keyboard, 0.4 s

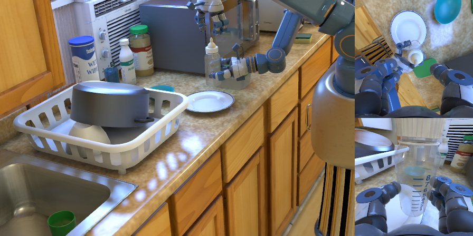R 81 662 1755, -99 14 8, 8 0 100, 48, tips 0 -34 115, 15 36 117, -15 36 117. L 73 496 1750, 0 100 0, -63 0 78, 56, tips 0 40 116, 15 -39 117, -15 -39 117. Camera 771, -4 43 90, 100 8 0

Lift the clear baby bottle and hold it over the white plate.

R> d4 r1 s3 q1 x15 L> d4 w3 e3
